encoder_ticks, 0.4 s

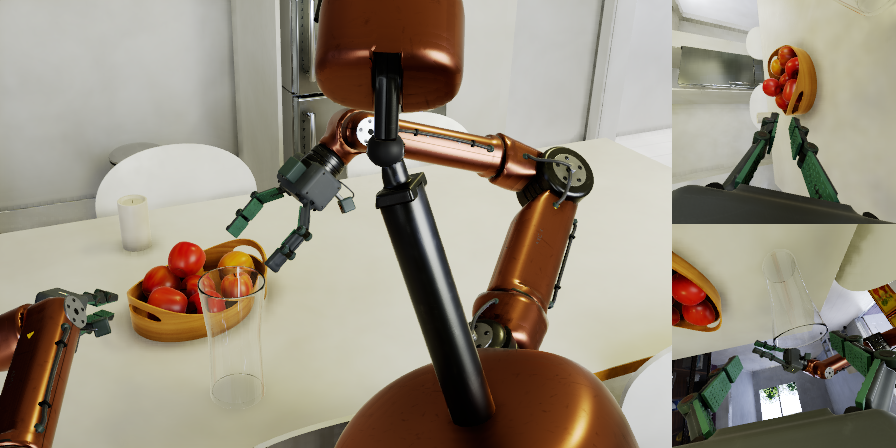R joints 87 123 -37 120 145 -59 -22, 593 -316 991, 45 60 -66, -79 61 1, 138. L joints 107 37 -61 78 115 -37 52, 819 -209 891, 15 -92 -35, 11 37 -92, 21. Torso joints 94. Camera 5 773 1618, 34 -84 -43, -93 -37 0
3042,3445,1626,3417,3694,1377,1797,138,3261,2474,1352,2940,3361,1631,2639,21,94

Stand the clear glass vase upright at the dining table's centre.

3059,3447,1616,3440,3735,1388,1752,138,3261,2474,1351,2940,3360,1631,2639,21,94
